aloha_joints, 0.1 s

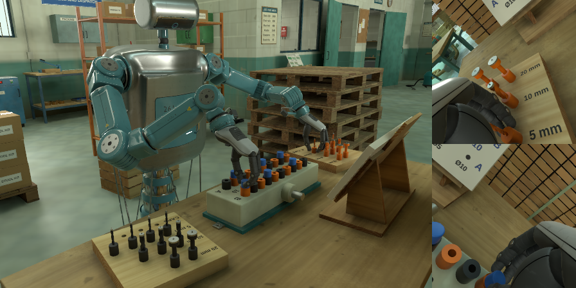R joints 55 23 -35 100 21 -95 40, 598 -185 915, 1 0 -100, 100 -10 1, 11, tips 15 34 124, 24 60 125, 5 59 124. L joints 35 64 -33 114 38 -70 53, 510 377 849, 0 0 -100, -97 -24 0, 19, tips 15 -29 124, 24 -63 125, 6 -63 125. Torso joints 257. Base. Camera 1075 -811 1238, -65 71 -28, 74 67 -2
[0.606, 1.124, -0.578, 1.981, 0.659, -1.227, 0.927, 0.19, 0.015, -0.029, 0.124, 0.024, -0.063, 0.125, 0.006, -0.063, 0.125, 0.965, 0.404, -0.602, 1.747, 0.366, -1.659, 0.698, 0.11, 0.015, 0.034, 0.124, 0.024, 0.060, 0.125, 0.005, 0.059, 0.124, 0.257, 0.000, 0.000, 0.000]

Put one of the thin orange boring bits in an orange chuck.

[0.613, 1.116, -0.580, 1.973, 0.660, -1.232, 0.920, 0.14, 0.015, -0.032, 0.124, 0.024, -0.062, 0.125, 0.006, -0.061, 0.125, 0.941, 0.405, -0.611, 1.723, 0.358, -1.625, 0.696, 0.00, 0.018, 0.062, 0.112, 0.021, 0.046, 0.120, 0.005, 0.046, 0.118, 0.256, 0.000, 0.000, 0.000]
